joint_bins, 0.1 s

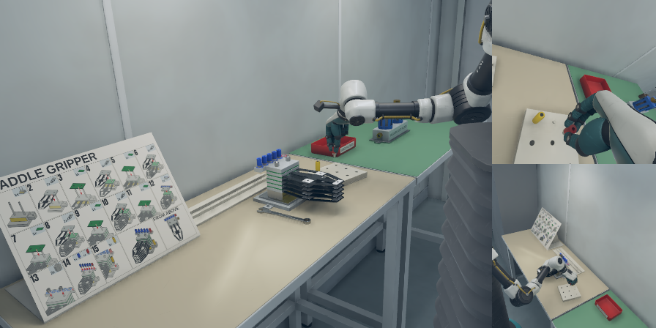R joints -5 45 101 7 -83 77, 381 -546 955, 1 -3 -100, 37 -93 3, 5, tips 15 35 125, 24 54 125, 6 55 125, -10 41 57, -22 41 52. Torso joints 463. Base. Camera 383 853 1394, 20 -92 -33, -98 -19 -7

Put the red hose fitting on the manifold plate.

141 119 127 125 126 109 0 128 128 128 128 128 128 128 128 128 128 128 128 128 128 128 128 128 128 128
